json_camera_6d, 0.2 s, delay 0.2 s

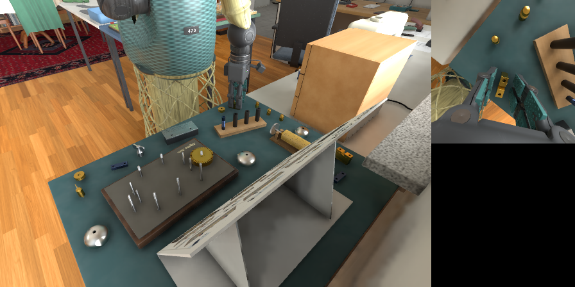R 78 -160 848, 0 76 65, -36 61 -71, 36. Base. Camera 470, -1 -76 -65
{"arm": {"position": [0.078, -0.160, 0.848], "rotation": [0.934, 0.234, -0.270, -0.357, 0.609, -0.708], "gripper": 0.036}, "base": [0.000, 0.000, 0.000]}

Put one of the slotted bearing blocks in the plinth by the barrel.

{"arm": {"position": [0.078, -0.160, 0.848], "rotation": [0.934, 0.233, -0.270, -0.356, 0.609, -0.709], "gripper": 0.007}, "base": [0.000, 0.000, 0.000]}
